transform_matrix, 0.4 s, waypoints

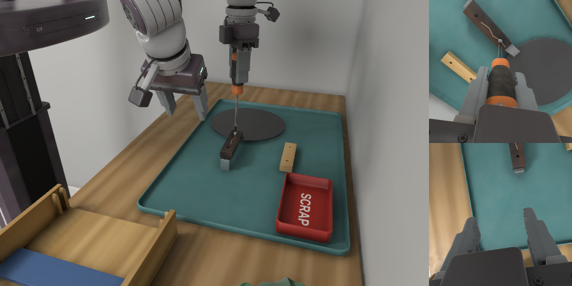R 489 -129 206, -1 48 -88, 100 1 -1, 55. L 538 82 213, 0 0 -100, -60 80 1, 30. Base. Camera 714 -661 456, -26 83 -49, 95 30 0
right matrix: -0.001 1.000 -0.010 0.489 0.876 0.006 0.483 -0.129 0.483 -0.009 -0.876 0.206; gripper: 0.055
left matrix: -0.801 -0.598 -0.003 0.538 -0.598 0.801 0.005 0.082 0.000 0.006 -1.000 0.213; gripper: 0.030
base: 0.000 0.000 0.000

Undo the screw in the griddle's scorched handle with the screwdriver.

left matrix: -0.641 -0.768 0.002 0.536 -0.768 0.641 0.003 0.082 -0.004 0.000 -1.000 0.204; gripper: 0.021
